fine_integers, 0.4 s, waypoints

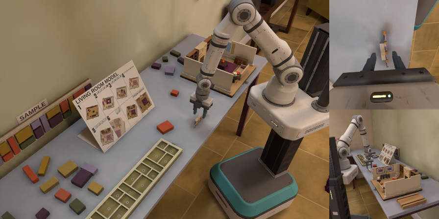R 412 -168 38, 0 0 -100, -50 87 0, 45. Base. Camera 1087 750 1102, -33 -66 -68, -90 44 1
41223,-16786,3770,8064,-30324,-34,4467,0,0,0

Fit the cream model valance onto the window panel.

41466,-16682,-126,8144,-30283,-19,4467,-19,0,0
